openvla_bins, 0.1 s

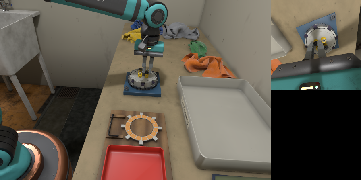R 50 -86 716, -4 79 61, -99 -12 10, 14. Camera 460, 4 -79 -61

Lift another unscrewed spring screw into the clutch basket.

128 128 128 127 160 154 32
